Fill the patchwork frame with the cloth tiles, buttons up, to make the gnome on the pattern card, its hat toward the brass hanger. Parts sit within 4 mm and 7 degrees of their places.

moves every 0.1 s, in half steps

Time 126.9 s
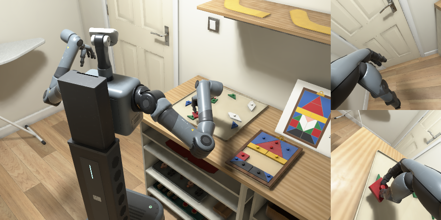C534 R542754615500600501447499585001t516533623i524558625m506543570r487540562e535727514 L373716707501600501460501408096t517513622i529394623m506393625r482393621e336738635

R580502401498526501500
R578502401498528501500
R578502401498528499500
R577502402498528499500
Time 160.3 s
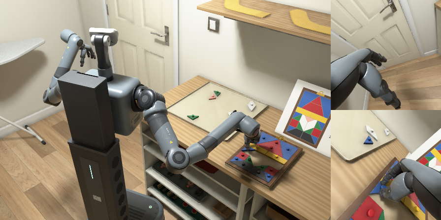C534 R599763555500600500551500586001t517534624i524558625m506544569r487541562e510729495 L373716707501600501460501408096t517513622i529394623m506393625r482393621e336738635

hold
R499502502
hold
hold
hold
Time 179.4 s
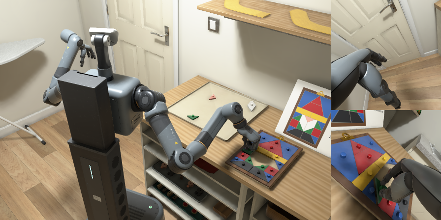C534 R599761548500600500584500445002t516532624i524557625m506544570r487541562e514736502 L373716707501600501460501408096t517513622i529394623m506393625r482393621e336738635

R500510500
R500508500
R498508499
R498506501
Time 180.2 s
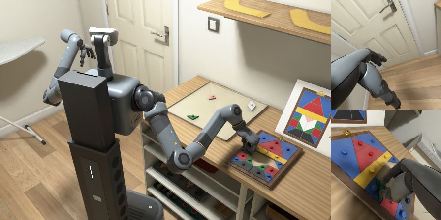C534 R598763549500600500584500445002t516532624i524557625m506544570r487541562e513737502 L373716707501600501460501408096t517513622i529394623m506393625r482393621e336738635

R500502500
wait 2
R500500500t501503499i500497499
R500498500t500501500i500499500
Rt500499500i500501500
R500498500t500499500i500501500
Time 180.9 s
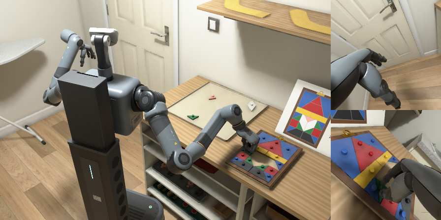C534 R598763549500600500584500445003t516531624i524558625m506544570r487541562e513737502 L373716707501600501460501408096t517513622i529394623m506393625r482393621e336738635

R500496500t500498500i500502500
R500494500t500497500i500502500
R500490500t501494500i501507500m500500501r500500501
R500484500500498500500t501494500i501509500m500500503r500499502
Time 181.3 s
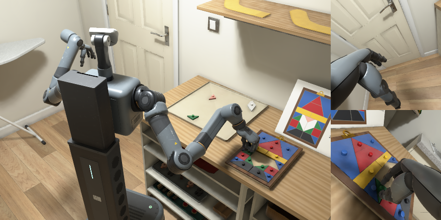C534 R598762549500600500584500445008t516528624i525561625m506544570r487541562e513737502 L373716707501600501460501408096t517513622i529394623m506393625r482393621e336738635

R498472506500494500500t501497500m500500504r500499503e509490496
R496466514500490500500t500499500i500503500r500499503e512488495
R491476533500476500500m500500502e507490496
R486490554500458500500e502490494
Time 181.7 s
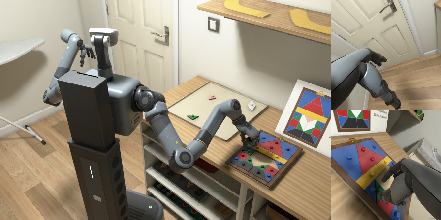C534 R597756551500600500587500451015t517525624i525568625m506544574r487540566e515735501 L373716707501600501460501408096t517513622i529394623m506393625r482393621e336738635

R479496573500444500500r500500501e498488491
R472498584500434500500m500500501e498488491
R467500586502430501500e500488492
R463502585502428501500e502488492
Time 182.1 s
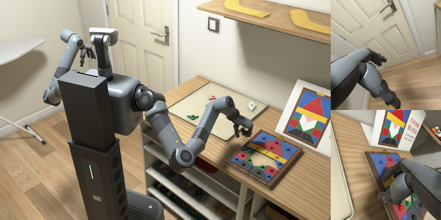C534 R592756567500600499600500493015t517525624i525568625m506544575r487540567e515732499 L373716707501600501460501408096t517513622i529394623m506393625r482393621e336738635

R462500583502428501500e506486493
R458498580502428501500
R455500577502428501500
R452500574502428501500
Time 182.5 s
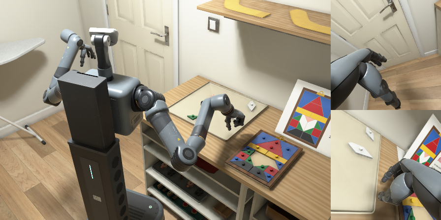C534 R584756585500600499589500545015t517525624i525568625m506544575r487540567e517729499 L373716707501600501460501408096t517513622i529394623m506393625r482393621e336738635

R448500573502428501500
R444500570502428501500
R443498568502428501500
R440498565502430501500
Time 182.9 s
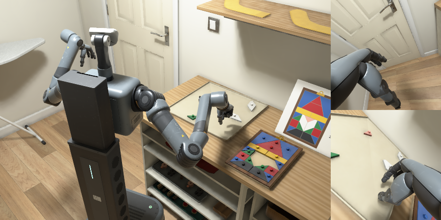C534 R570756603501600500547500588015t517525624i525568625m506544575r487540567e524725501 L373716707501600501460501408096t517513622i529394623m506393625r482393621e336738635

R436500562501430502500
R432500561501428502500
R431498558502428501500
R428498555500428500500
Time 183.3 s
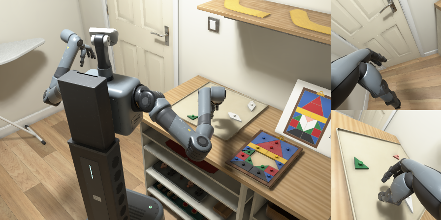C534 R556756616500600500496500600015t517525624i525568625m506544575r487540567e533721508 L373716707501600501460501408096t517513622i529394623m506393625r482393621e336738635

R422502552499428502500
R423506548501430502500e549482558
R432512540501438502500e542484554
R442518532500450500500
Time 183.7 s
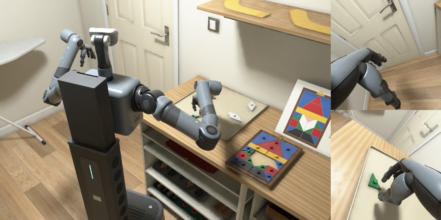C534 R539757626500600500447500585015t517525624i525568625m506544575r487540567e544717520 L373716707500600501460501408096t517513622i529394623m506393625r482393621e336738635

R461520521500468500500
R481516509501484502500
R493508502501494502500
hold
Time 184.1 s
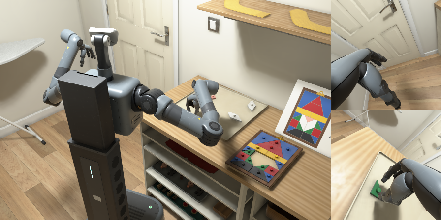C534 R534761629500600500434500576015t517525624i525568625m506544575r487540567e546717525 L373716707501600501460501408096t517513622i529394623m506393625r482393621e336738635

R500500500
hold
R500502500t500504500i500495500
R500514500t500506500i499493500
R500524500i499493500
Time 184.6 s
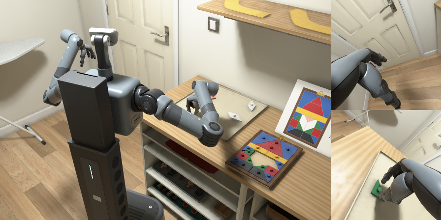C534 R534763629499600500435500576008t517529624i525562626m506544575r487540567e546718525 L373716707501600501460501408096t517513622i529394623m506393625r482393621e336738635

R500524500t500505500i499493500
R500518500t500505500i499493500
Rt500505500i499493499
Rt500501500i499496499
R500502500t501504499i500495498m500500498r500501498
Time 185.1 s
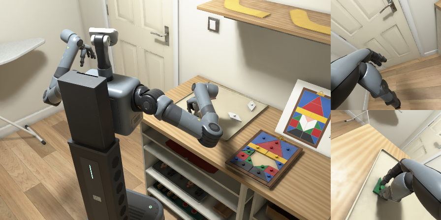C534 R534766629500600500435500576002t516532624i524557626m506544575r487540566e546719525 L373716707501600501460501408096t517513622i529394623m506393625r482393621e336738635

Rt501504498m500500497r500500497
hold
R500498500m500500497r500500497
R500484500
R501464498
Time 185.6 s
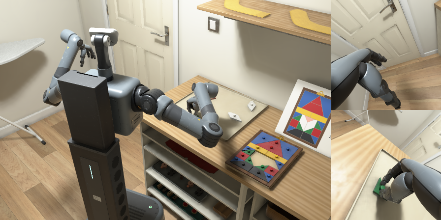C534 R534765629499600500435500576002t516532623i524556625m506544571r487540563e546719525 L373716707501600501460501408096t517513622i529394623m506393625r482393621e336738635

R503450495500502500500
R512446487500506500500
R530462466500514500500
R547482446500522500500
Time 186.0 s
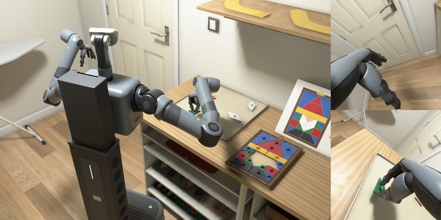C534 R537754626500600501439499579002t516532623i524556625m506544570r487540562e545716521 L373716707501600501460501408096t517513622i529394623m506393625r482393621e336738635

R563496426500530500500
R574500414500536500500
R580500409498540499500
R582500408498540499500
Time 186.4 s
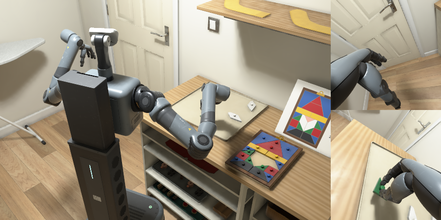C534 R552753608500600501461499592002t516532623i524556625m506544570r487540562e532720506 L373716707501600501460501408096t517513622i529394623m506393625r482393621e336738635

R582502408498538501500
R583504406498538501500
R584502408498540499500
R582502408498540499500
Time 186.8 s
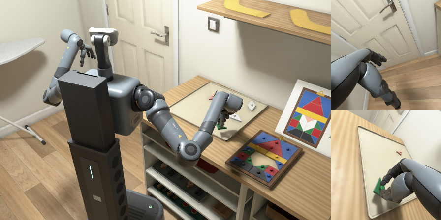C534 R570754588500600500490499599002t516532623i524556625m506544570r487540562e521723497 L373716707501600501460501408096t517513622i529394623m506393625r482393621e336738635

R582502408498538499500e471496478
R582502408498538499500
R582500408500540500500
R580500407500540500500
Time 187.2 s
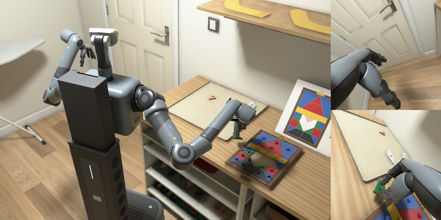C534 R588754567499600501519500598002t516532623i524556625m506544570r487540562e515723494 L373716707501600501460501408096t517513622i529394623m506393625r482393621e336738635

R580500407498538499500
R582500408499538498500
R582500410499538498500e508488500
R582502410498540499500e516484502
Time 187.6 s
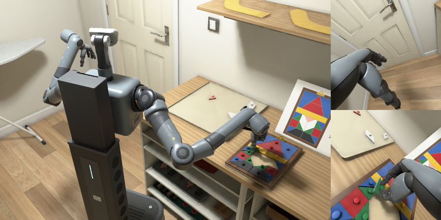C534 R606754547500600501547500588002t516532623i524556625m506544570r487540562e516722494 L373716707501600501460501408096t517513622i529394623m506393625r482393621e336738635

R579504413498538499500e519486505
R573506420499534498500
R556512438499526498500
R537520460499518498500
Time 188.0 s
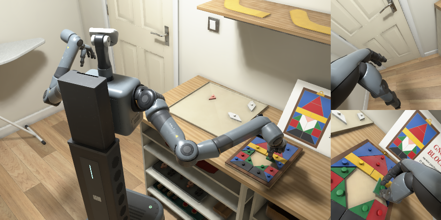C534 R621755530499600500567500574002t516532623i524556625m506544570r487540562e521719495 L373716707501600501460501408096t517513622i529394623m506393625r482393621e336738635

R520522480498510499500
R507516496
R502508501
R500502500501500498500
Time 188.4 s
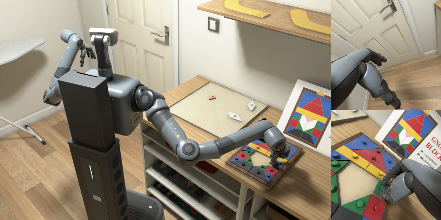C534 R624759527499600500570501571002t516532623i524556625m506544570r487540562e522720497 L373716707501600501460501408096t517513622i529394623m506393625r482393621e336738635

hold
hold
R499502502
R499504502500498500500
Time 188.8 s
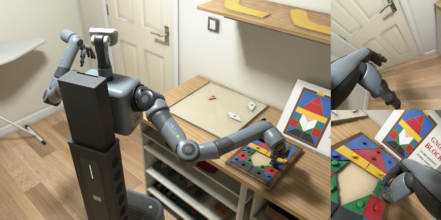C534 R624759527500600500570500571002t516532623i524556625m506544570r487540562e521720496 L373716707501600501460501408096t517513622i529394623m506393625r482393621e336738635

R501506502500496500500
R501510502500496500500
R500510500
R500510500
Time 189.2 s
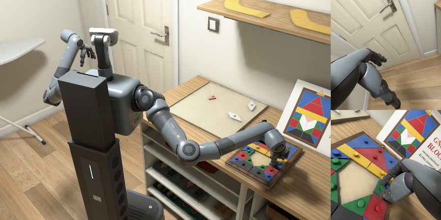C534 R624761527500600500569500573002t516532623i524556625m506544570r487540562e522721497 L373716707501600501460501408096t517513622i529394623m506393625r482393621e336738635

R500508500
R501506498
R503506497
hold
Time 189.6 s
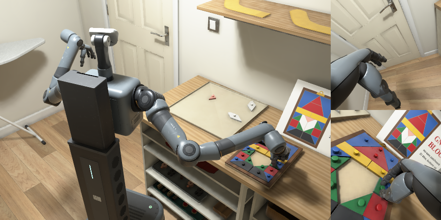C534 R624763527500600500569500573002t516532623i524556625m506544570r487540562e522721497 L373716707501600501460501408096t517513622i529394623m506393625r482393621e336738635

R501504498
R501504498
R500504500
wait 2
Rt501502500i500498499
R501500498t500501500i500501500
Rt500499500
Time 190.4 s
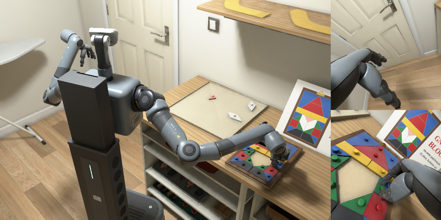C534 R624763527500600500569500573003t516531624i524556625m506544570r487540562e522722498 L373716707501600501460501408096t517513622i529394623m506393625r482393621e336738635

R500498500t500498500i500502500
Rt500497500i500502500
R500496500t500497500i500503500
R500490500t500493500i501510500m500500502r500500502
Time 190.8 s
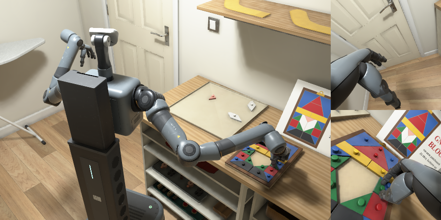C534 R624763527500600500569500573006t516529624i525559625m506544570r487540562e522722498 L373716707501600501460501408096t517513622i529394623m506393625r482393621e336738635

R499482502t501495500m500500503r500500503
R498472508t501498500m500500503r500500503
R495466517500502500500i500502500m500500502r500500503
R486474544500504500500
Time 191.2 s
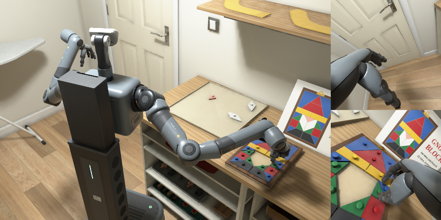C534 R624757528500600500569500572015t517524624i525568625m506544574r487540566e522720497 L373716707501600501460501408096t517513622i529394623m506393625r482393621e336738635

R477488571500508500500m500500501
R471496596500510500500
R466500613500512500500e498502499
R464500621500512500500e507502506
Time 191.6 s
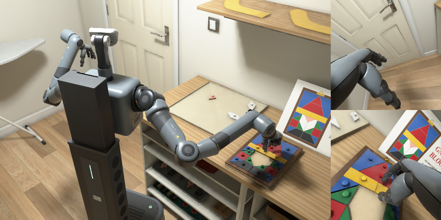C534 R618756548500600500574500567015t517525624i525568625m506544575r487540567e520721496 L373716707500600501460501408096t517513622i529394623m506393625r482393621e336738635

R462500622500512500500
R462498622500512500500
R462498620500512500500
R464500621502512501500
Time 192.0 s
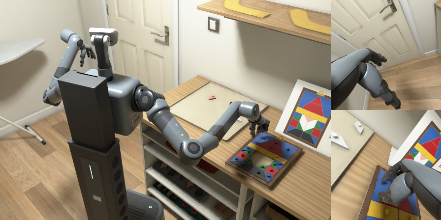C534 R610756575500600499580500560015t517525624i525568625m506544575r487540567e525723501 L373716707500600501460501408096t517513622i529394623m506393625r482393621e336738635

R464500621502512501500
R462498620500512500500
R462498620500512500500
R464502621501512498500
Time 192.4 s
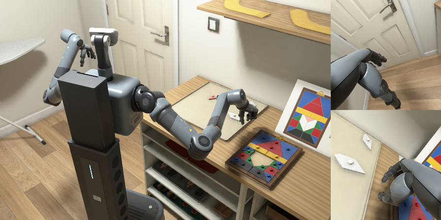C534 R602756598500600500585501553015t517525624i525568625m506544575r487540567e536723512 L373716707500600501460501408096t517513622i529394623m506393625r482393621e336738635

R465506617501512498500e552494571
R469512601502510501500e542496569
R476518583502508501500
R484520554502506501500
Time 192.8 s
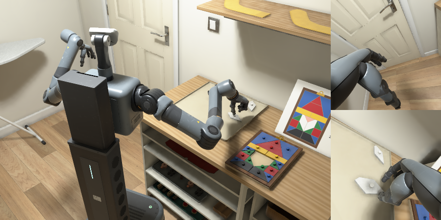C534 R595759624500600499589500545015t517525624i525568625m506544575r487540567e545723527 L373716707500600501460501408096t517513622i529394623m506393625r482393621e336738635

R491518527
R496510509
hold
hold
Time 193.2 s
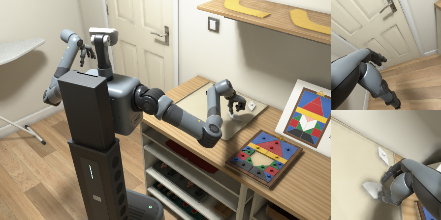C534 R593761628500600500590500544015t517525624i525568625m506544575r487540567e546724530 L373716707501600501460501408096t517513622i529394623m506393625r482393621e336738635

R501512498t500503500i500496500
R501524498t500505500i499494500
R501524498t500505500i499493500
R500518500t500504500i499493500
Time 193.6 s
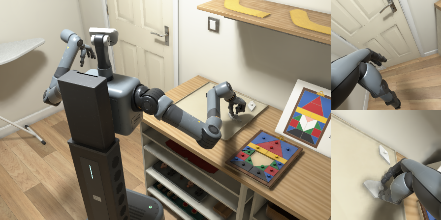C534 R594765627500600500590500544008t517529624i525563625m506544575r487540567e545726530 L373716707501600501460501408096t517513622i529394623m506393625r482393621e336738635

Rt500504500i499493500
R500502500t500504500i499493499
Rt500504500i499492499
Rt500502499i499495498
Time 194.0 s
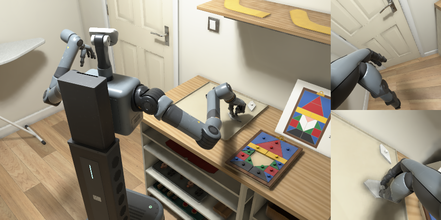C534 R594766627500600500590500544003t517531624i524557626m506544575r487540567e544726530 L373716707501600501460501408096t517513622i529394623m506393625r482393621e336738635

Rt501504499m500500498r500500498
R500498500t501504499m500500497r500500497
R500482500m500500497
R500464500m500500497r500500497
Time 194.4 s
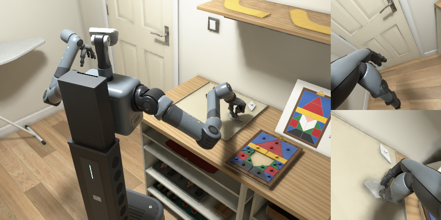C534 R594764627500600500590500544002t517531624i524556625m506544572r487540564e545726530 L373716707501600501460501408096t517513622i529394623m506393625r482393621e336738635

R500450494500502500500
R502446484500506500500
R504462460498514499500
R508482432498522499500e485492457
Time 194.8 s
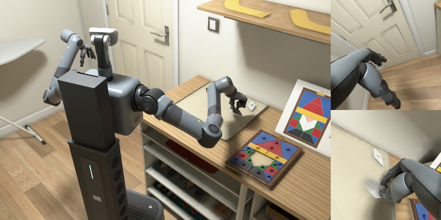C534 R594755625500600501591500541002t517531624i524556625m506544570r487540562e545723528 L373716707501600501460501408096t517513622i529394623m506393625r482393621e336738635

R512494408500528500500
R513498394500532500500
R513502388499534502500
R513502388499536502500
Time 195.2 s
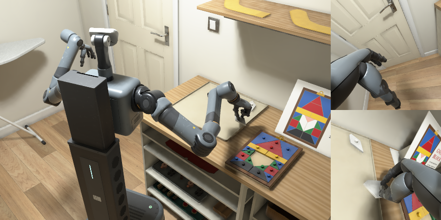C534 R597754601500600501598500517002t517531624i524556625m506544570r487540562e537725515 L373716707501600501460501408096t517513622i529394623m506393625r482393621e336738635

R514502386498536499500
R514502386498536499500e453508452
R514502386498536499500e453504457
R514500386498536499500e454506463
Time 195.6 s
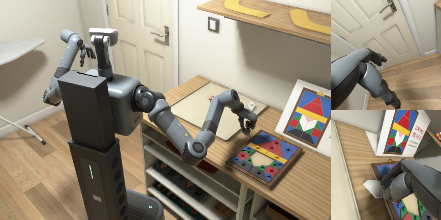C534 R600754576500600501600500491002t517531624i524556625m506544570r487540562e526727504 L373716707501600501460501408096t517513622i529394623m506393625r482393621e336738635

R514502386499536502500e456506470
R513504388499536502500e458506472
R514504390498536499500e462504478
R512506400498532499500e468504481
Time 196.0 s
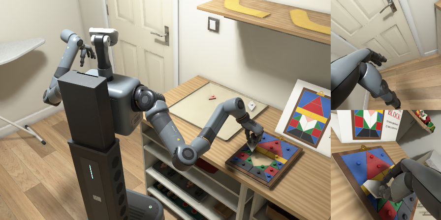C534 R602754555500600501595500467002t517531624i524556625m506544570r487540562e517729498 L373716707501600501460501408096t517513622i529394623m506393625r482393621e336738635

R510516422498524499500e474504487
R505522448498516499500e481504493
R503522474500510500500
R500516492
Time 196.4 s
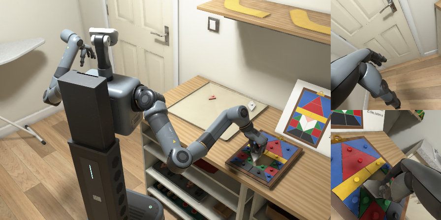C534 R604758539500600501588500452002t517531624i524556625m506544570r487540562e512730496 L373716707501600501460501408096t517513622i529394623m506393625r482393621e336738635

R500510500
hold
hold
hold
hold
